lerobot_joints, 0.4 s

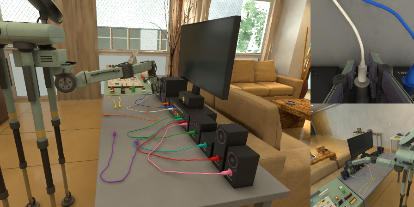R joints -9 98 -97 49 91 -83 58, 847 375 55, 20 0 -98, 0 100 0, 22. Torso joints 586. Base. Camera 472 -1157 487, 23 92 -32, 97 -23 4
{"j1.pos": -9.0, "j2.pos": 98.0, "j3.pos": -97.4, "j4.pos": 48.7, "j5.pos": 91.3, "j6.pos": -83.3, "j7.pos": 57.7, "grip.pos": 18, "t1.pos": 586.5, "forward.pos": 0.0, "left.pos": 0.0, "turn_left.pos": 0.0}

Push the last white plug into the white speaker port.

{"j1.pos": -8.6, "j2.pos": 98.1, "j3.pos": -97.4, "j4.pos": 49.7, "j5.pos": 91.3, "j6.pos": -83.3, "j7.pos": 58.3, "grip.pos": 18, "t1.pos": 586.5, "forward.pos": -0.1, "left.pos": 0.0, "turn_left.pos": 0.0}
